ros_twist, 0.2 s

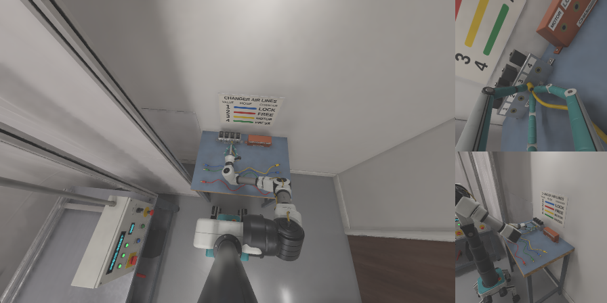R 648 28 45, 95 0 -31, -31 0 -95, 13, tips 0 -15 199, 9 8 197, -8 8 198. Base. Camera 38 1 1150, 44 4 -89, 9 -100 0

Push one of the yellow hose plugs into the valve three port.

twist: {linear: {x: 0.000, y: 0.000, z: 0.000}, angular: {x: 0.00, y: 0.00, z: 0.00}}
gripper: {position: 0.009}
thumb: {thumb_x: 0.000, thumb_y: 0.000, thumb_z: 0.000}
index: {index_x: 0.004, index_y: -0.021, index_z: 0.015}
middle: {middle_x: -0.011, middle_y: -0.024, middle_z: 0.016}
cmd_vel: {linear: {x: 0.000, y: 0.000}, angular: {z: 0.00}}
